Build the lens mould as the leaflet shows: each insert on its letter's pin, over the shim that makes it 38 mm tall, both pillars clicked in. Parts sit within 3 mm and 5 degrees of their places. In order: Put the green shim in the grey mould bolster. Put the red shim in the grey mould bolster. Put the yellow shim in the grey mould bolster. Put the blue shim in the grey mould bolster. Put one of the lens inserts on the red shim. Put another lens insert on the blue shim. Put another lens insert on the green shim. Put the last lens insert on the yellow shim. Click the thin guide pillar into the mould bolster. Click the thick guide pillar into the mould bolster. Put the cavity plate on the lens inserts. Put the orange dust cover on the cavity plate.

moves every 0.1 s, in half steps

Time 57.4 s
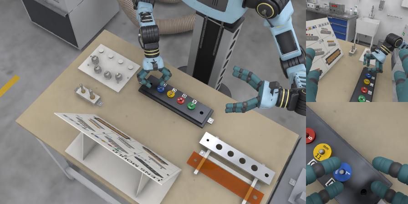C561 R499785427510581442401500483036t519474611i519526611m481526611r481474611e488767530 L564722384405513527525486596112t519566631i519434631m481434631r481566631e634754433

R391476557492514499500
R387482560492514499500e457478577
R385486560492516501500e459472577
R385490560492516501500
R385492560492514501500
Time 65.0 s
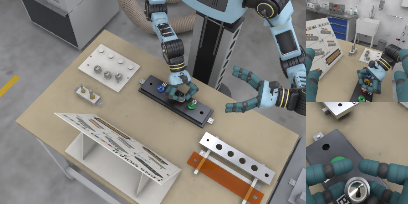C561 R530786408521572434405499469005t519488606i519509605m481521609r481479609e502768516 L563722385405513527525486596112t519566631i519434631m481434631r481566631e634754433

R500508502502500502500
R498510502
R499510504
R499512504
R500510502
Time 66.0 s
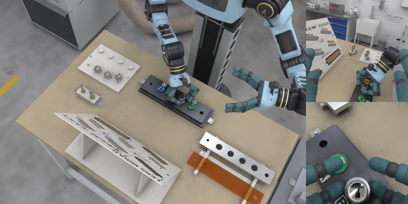C561 R530790408520573434405499469032t519475610i519523610m481525610r481475610e502768517 L563722384405513527525486596112t519566631i519434631m481434631r481566631e634754433

Rm500503501r500497501
Rt500499500m500501500
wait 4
R499500504
hold
hold
R498498502
hold
hold
R499480504
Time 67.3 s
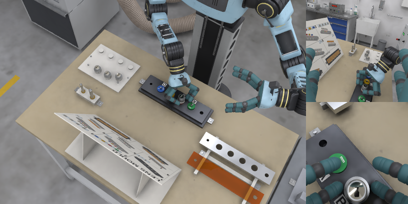C561 R530790408520573434405499469036t519474611i519526611m481526610r481474611e502768517 L563722384405513527525486596112t519566631i519434631m481434631r481566631e634754433

R495462505
R472448513
R446448524500498500500
R417458536e446498524
R398472543500496500500
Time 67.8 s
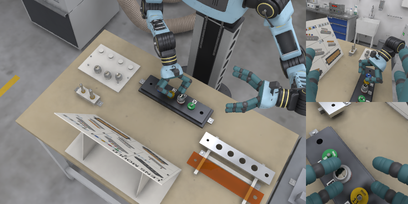C561 R520779413521572434405499469036t519474611i519526611m481526610r481474611e497768518 L564722384405513527525486596112t519566631i519434631m481434631r481566631e634754433

R389482547500496500500
R387486548498496498500
R387490548498496498500
R385494548500496500500
R385498548500494500500
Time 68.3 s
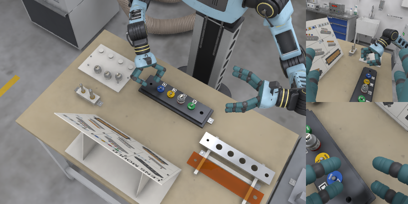C561 R494777423524572435406500465036t519474611i519526611m481526610r481474611e483766530 L564722385405513527525486596112t519566631i519434631m481434631r481566631e634753433

R385498548
R385502548498496500500
R387504549500496500500
R387508549500496500500
R389512547500496498500
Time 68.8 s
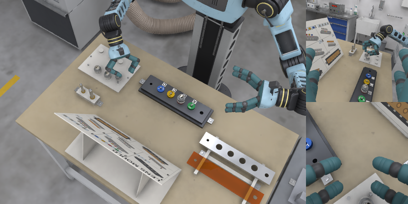C561 R469778434527571435408500462036t519474611i519526611m481526610r481474611e472760541 L563722385405513527525486596112t519566631i519434631m481434631r481566631e634753433

R394520544
R404528540500496500500
R431532531
R457532520
R479522510
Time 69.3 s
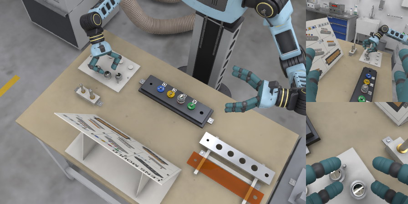C561 R452785442529571436409501459036t519474611i519526611m481526610r481474611e468756546 L563722385405513527525486596112t519566631i519434631m481434631r481566631e634753433

hold
R498502502
hold
hold
R500518502498500500500
R502536502
